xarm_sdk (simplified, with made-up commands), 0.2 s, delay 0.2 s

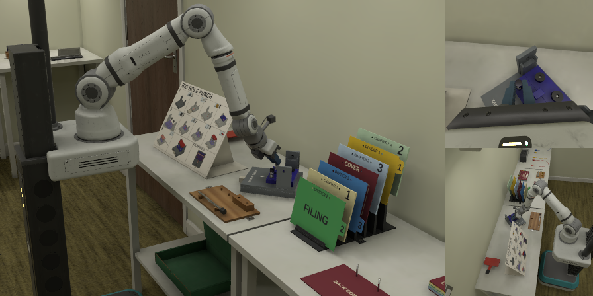R 639 -184 88, 66 19 -73, 28 -96 0, 14. Base. Camera -389 -1879 850, 41 85 -34, 90 -43 0
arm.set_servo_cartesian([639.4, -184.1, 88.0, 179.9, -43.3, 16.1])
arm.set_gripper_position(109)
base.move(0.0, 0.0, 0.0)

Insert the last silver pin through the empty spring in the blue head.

arm.set_servo_cartesian([639.4, -184.0, 82.9, 179.9, -43.3, 16.1])
arm.set_gripper_position(225)
base.move(0.2, 0.0, 0.0)
